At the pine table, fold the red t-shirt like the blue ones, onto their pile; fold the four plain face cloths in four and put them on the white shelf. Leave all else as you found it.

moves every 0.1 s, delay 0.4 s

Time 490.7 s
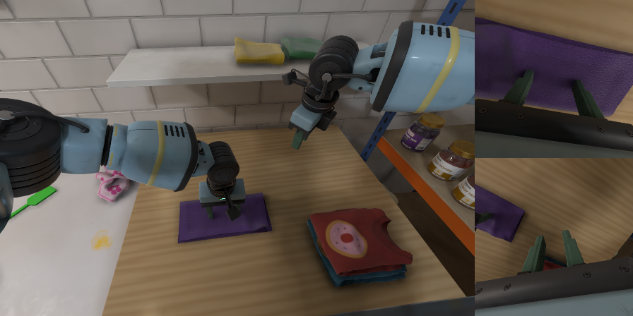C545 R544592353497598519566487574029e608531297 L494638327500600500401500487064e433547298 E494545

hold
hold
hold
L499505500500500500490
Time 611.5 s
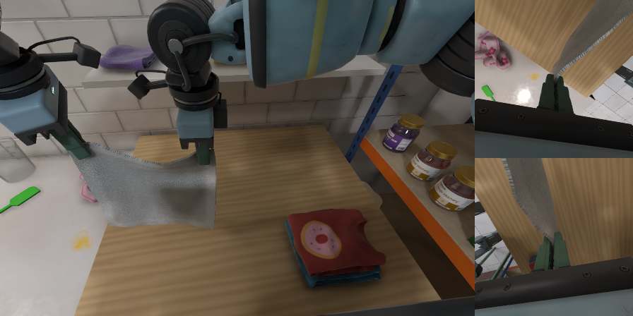C545 R488575320499600504494496600004e564515303 L438566314503599510545508411003e377521260 E494545

R512500496502500494500 L509510496501511499500e499502501
R511501496502500494500e498492496 L509510496501512498500
R510501496502500494500 L509509495501512498500
R509500496502500494500 L508508496501510499500
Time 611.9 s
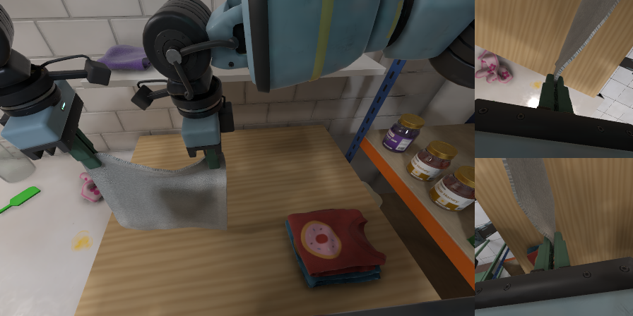C545 R493575318508599508493493599004e564513302 L441570312507599511528509404003e376523260 E494545

R506501497 L505507498500506500500
R502500499
hold
hold
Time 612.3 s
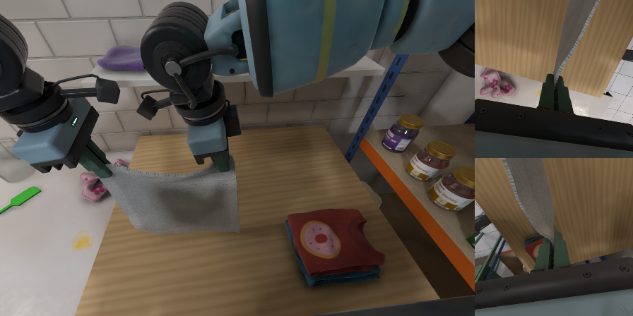C545 R498576316517598511492491599004e564510301 L445574311511599511512510401003e376525261 E494545

hold
hold
hold
hold
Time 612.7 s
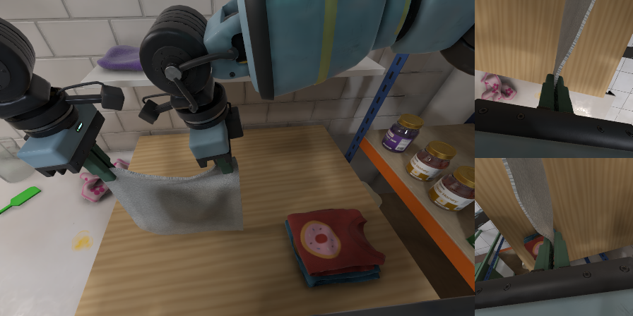C545 R499576316519598511492490599004e564509301 L446576310512599511508510401003e376526261 E494545

hold
hold
hold
hold
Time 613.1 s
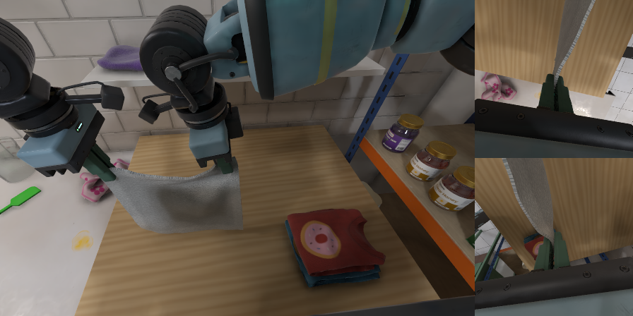C545 R499576316519598511492490599004e564509301 L446576310512599511509510401003e376526261 E494545

hold
hold
hold
hold
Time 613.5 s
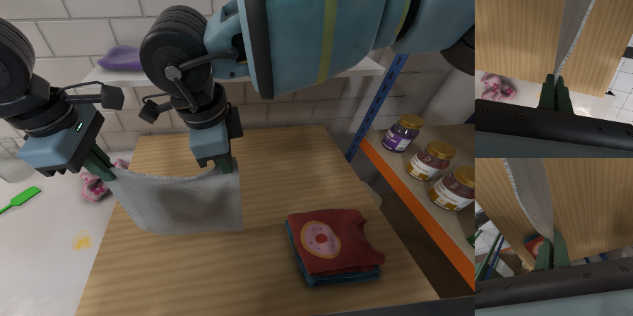C545 R499576316519598511492490599004e564509301 L446576311512599511509510401003e376526261 E494545

hold
hold
hold
hold
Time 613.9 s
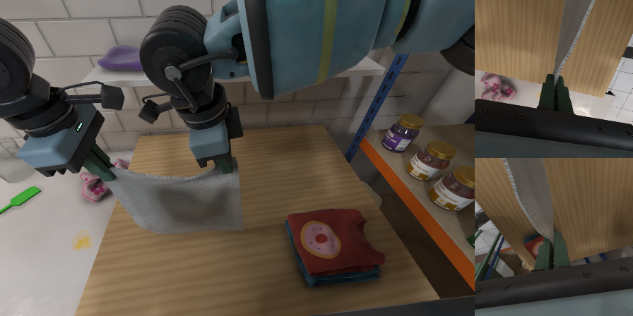C545 R499576316519598511492490599004e564509301 L446576311512599511509510401003e376526261 E494545

hold
R501507501 L499507500
R502514501 L498514500
R502515502 L497515501
R502511504 L498511503
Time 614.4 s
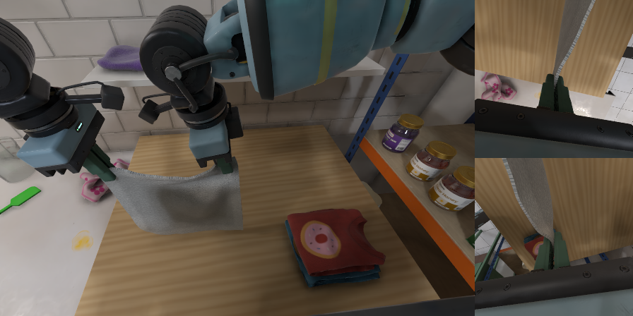C545 R499576316519598511492490599004e564509301 L446576311512599511509510401003e376526261 E494545

R500508508 L498508508
R499507513 L498507513
R498506519 L497506519
R497506522 L497506522
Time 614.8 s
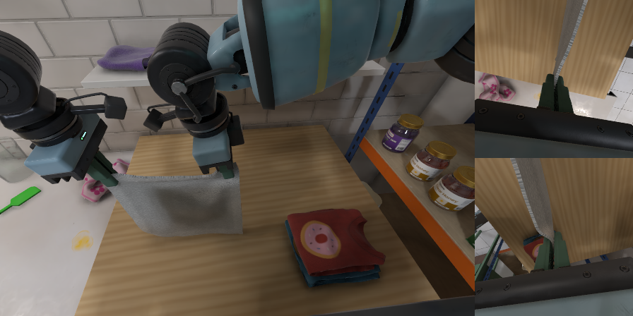C545 R499580316519598511492491599004e564511302 L445580311512599511509510401003e375528261 E494545

R497508521 L497509521
R498511519 L497511519
R498514517 L497514517e505504508
R498517516e494509503 L498516516e505504508
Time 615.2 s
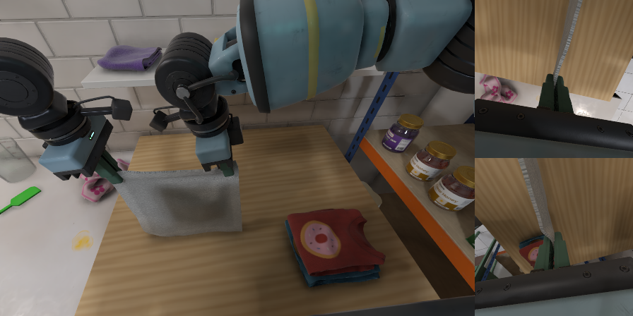C545 R499584322519598511492490599004e563514303 L444583316512599511509510401003e376530264 E494545

R498518516501500500500 L498517516e505506508
R498515517 L498516517501501500500
R499517516501500500500 L498518516
R498518516 L498518515501500501500
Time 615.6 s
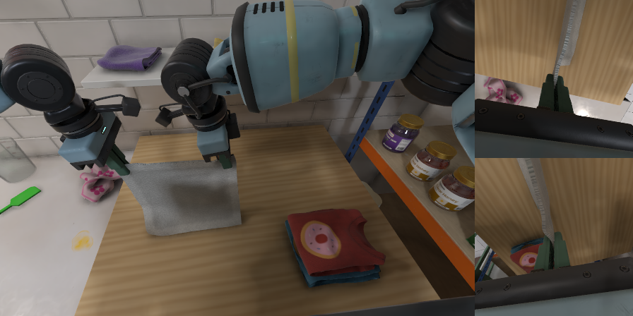C545 R498588330519598511492491599004e561519305 L443588324512599511509510401003e379532268 E494545

R498517516501499500500 L497517515502500501500
R498516515502499500500 L498516515
R498515514502500500500 L498515515502500500500
R498514515503500500500 L498514515503500500500
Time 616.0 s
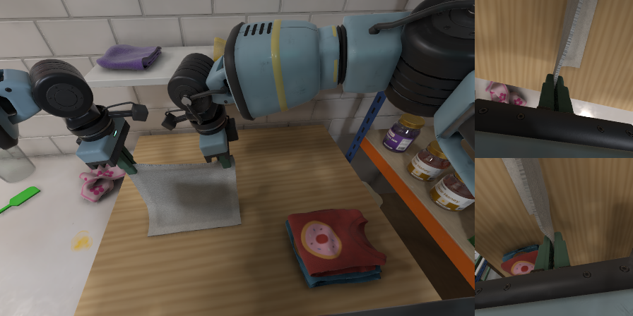C545 R497594336519597511492490599004e558523306 L443594331512599511508510401003e381535271 E494545

R498513514503500500500 L498513514503500500500
R499512513503500501500 L498512513503500501500
R499512513503500501500 L498511512503500501500
R499511513503500500500 L498511512503501500500e504502504
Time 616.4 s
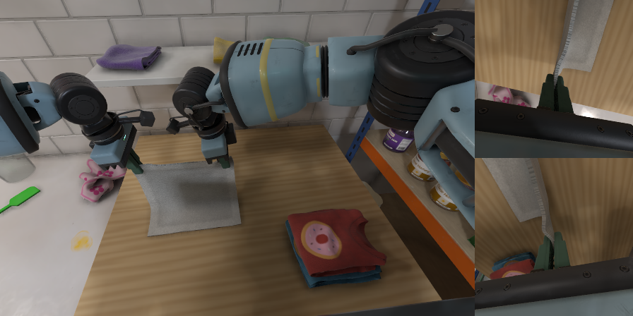C545 R496602342519597513491488599004e555529307 L442601337512598513508512401003e384538274 E494545

R498510512503500500500 L498510512503501500500
R498509510503500500500 L498509510503500501500
R500505506 L499506506
L500502502501500500500
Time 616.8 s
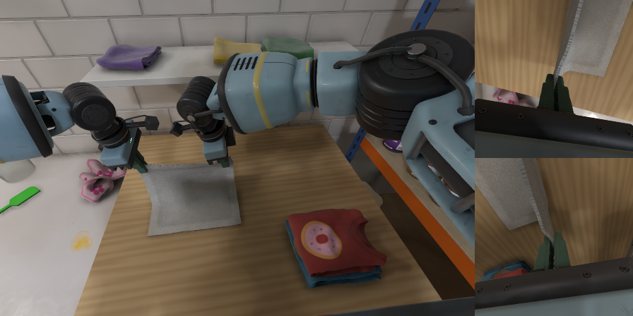C545 R496608349518597518492484598004e552533308 L441607344511598517509516402003e385541276 E494545

R500500500
R500500500
hold
hold
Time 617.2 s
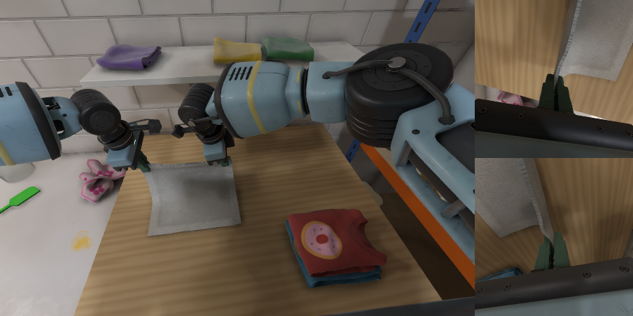C545 R495612353518596521492480598004e550536308 L441611348511597520508520402003e387542278 E494545

hold
hold
hold
R501506500503499502500 L501506500504500501500
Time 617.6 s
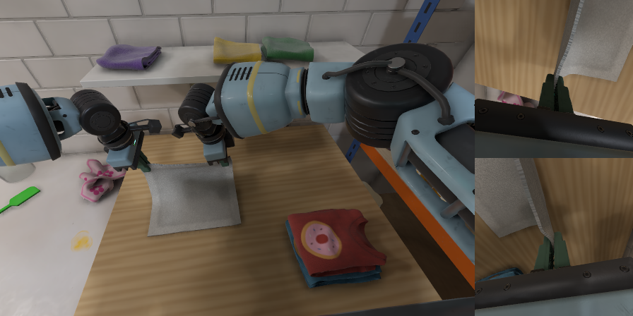C545 R495612353518596521492480598004e550536308 L441611348511597521508520402003e387542278 E494545

R502512500506498503500 L503512499507499501500
R502514499508498504500 L503513497508499501500
R502512498508499504500 L502511495509499501500
R503509495508499503500 L503509491508499501500
R503508491508499501500 L505508488507499501500
R504507487507499501500 L505506485507499501500
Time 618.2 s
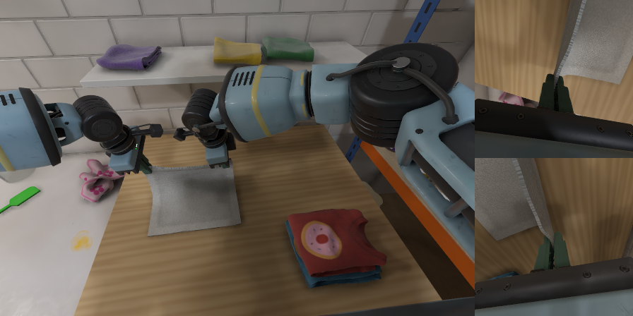C545 R496614353516595525491476597004e553536308 L441614348510596526509525404003e386543277 E494545

R505507484507499501500 L505506482508499501500
R505507482508499501500 L504506481509499501500
R504507481508499501500 L504507480508499501500e493505492
R504509481507499501500 L504509480506500500500e494506493
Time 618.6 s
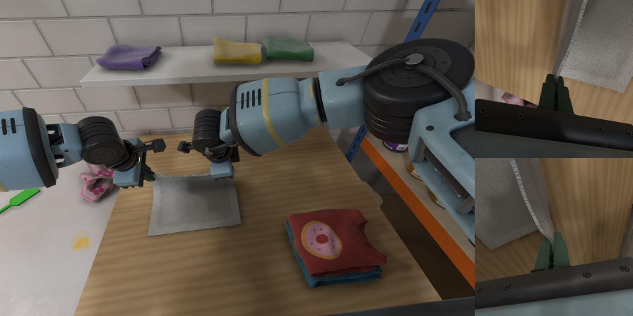C545 R496618352511593536490465593004e556534308 L442618345508593536510535407003e383545275 E494545

R504511482505499500500 L505511481506500500500e495509494
R504513483504499500500 L504513481505500501500
R503511484504500500500 L503511482505499501500
R503512485504500500500e493504500 L503512484504499500500
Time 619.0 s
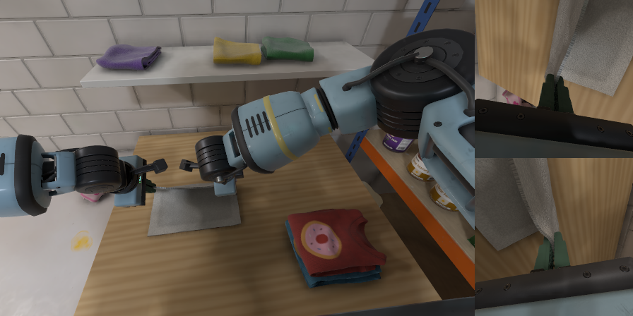C545 R498622344509587548490453588004e558532308 L444621336506588548511547412003e380548271 E494545

R502513486504499501500 L502513485504500500500
R501513488 L501513487503500501500
R500513490501499502500 L501513488
R500512491501499502500 L501513489
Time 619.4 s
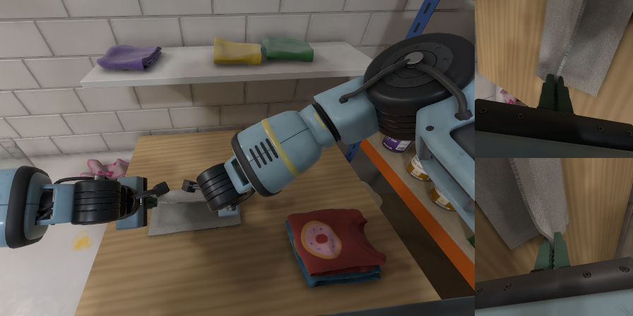C545 R500627336508584554489447584004e557534309 L446626328505584555511554416003e378552269 E494545

R501513491501499502500 L500513490501499501500
R500513492 L499512491
R500511494500499501500 L500511492
R500506496500499501500 L500507496
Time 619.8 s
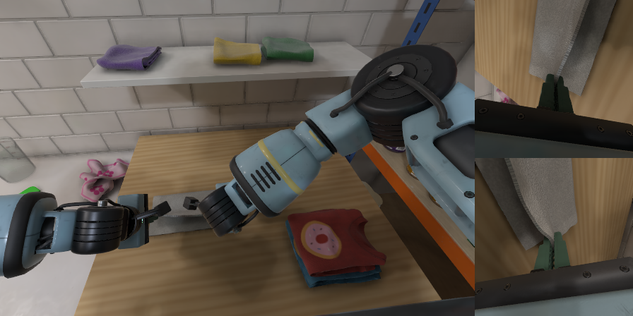C545 R500632331505581558489443581004e555537309 L447632322504581558511557419003e377558268 E494545

R500502498
L500500500
hold
R500500501500500500506 L500500500500500500510
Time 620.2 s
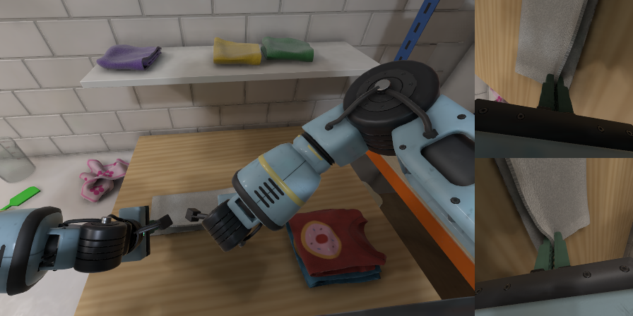C545 R500638328503581559489442581004e555541309 L446637318502581559511558419003e377562267 E494545

R500499502 L500499501500500500507
R500498503500500500510 L500498503500500501511
R500498503 L500498503
R500498503500500500507 L500498503500500500506e501496502
R499498503 L499498504e500496501
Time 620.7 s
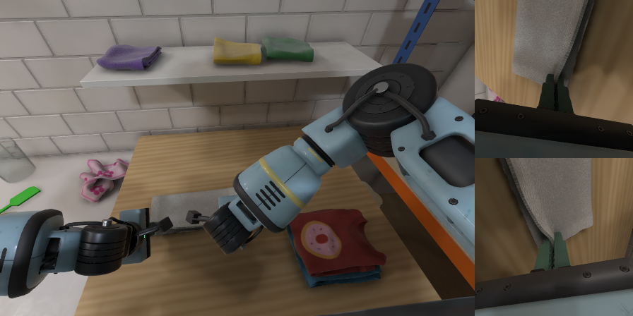C545 R500638327502581558489442581005e555542309 L446638318502581558511558419005e377562267 E494545

R499498501 L499498502e500497501
R501497495 L501497495
R502495488e498494499 L502495487
R502494484 L502494484
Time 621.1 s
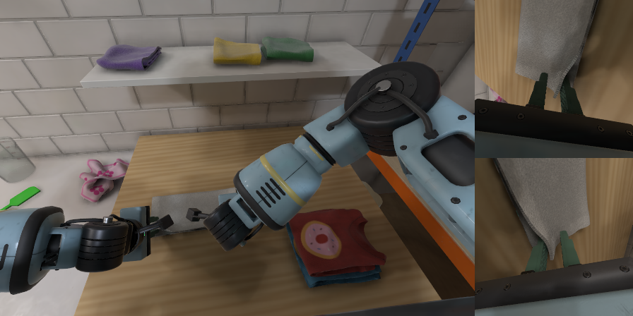C545 R500637329502581558489442581022e555541309 L446637319502581558511558419022e378561268 E494545

R502494484 L501494485500501500503
R502491491498502501500 L503491490498504501500
R502487498497505501500 L506485497496508501500
R503485500496506501500 L507482500495510501500
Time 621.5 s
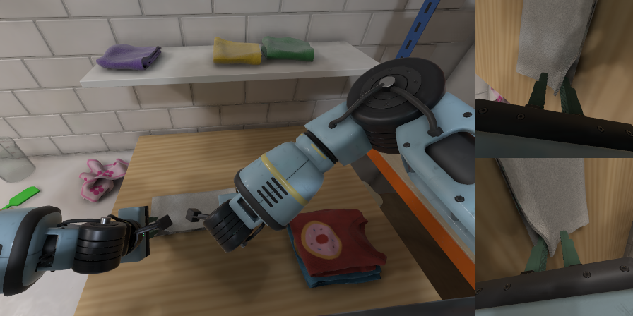C545 R501636327502581558489442581022e555540309 L447636318502581558511558419022e377560267 E494545

R503485500496505501500 L507482500494511502504
R504484502495506501500 L507483499494512502500
R504484502495506501500 L508486499494512502500
R504483503495507501500 L508490500494512502500
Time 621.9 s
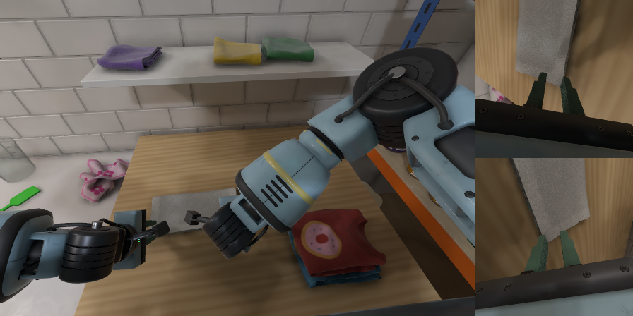C545 R501632322503582557492444582022e556537309 L448631313505583556505556417025e376557266 E494545

R504483503495507501500e509487498 L508495500494513503506
R505483504495507501500e510487498 L508499500494515504500e509486509
R506483504495507502500 L509500502495516505503
R506482505496508504500 L510500503496516506500
